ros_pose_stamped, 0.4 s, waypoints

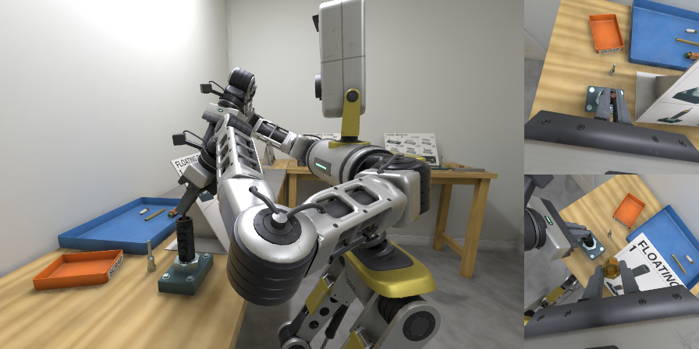R 406 -57 293, 45 21 -87, 72 -67 21, 28. L 456 67 178, 56 -21 -80, -36 -93 0, 7. Base. Camera 343 614 364, -12 -97 -20, -99 12 0
right_pose: {position: {x: 0.4055, y: -0.0569, z: 0.2933}, orientation: {x: -0.876, y: -0.408, z: -0.258, w: 0.001}}
right_gripper: {position: 0.0281}
left_pose: {position: {x: 0.4558, y: 0.0666, z: 0.1780}, orientation: {x: 0.933, y: -0.173, z: 0.310, w: 0.057}}
left_gripper: {position: 0.0069}
base: {forward: 0.0000, left: 0.0000, turn_left: 0.000}

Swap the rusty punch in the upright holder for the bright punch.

right_pose: {position: {x: 0.4054, y: -0.0569, z: 0.2936}, orientation: {x: -0.876, y: -0.409, z: -0.258, w: 0.001}}
right_gripper: {position: 0.0181}
left_pose: {position: {x: 0.4558, y: 0.0667, z: 0.1924}, orientation: {x: 0.933, y: -0.174, z: 0.310, w: 0.057}}
left_gripper: {position: 0.0000}
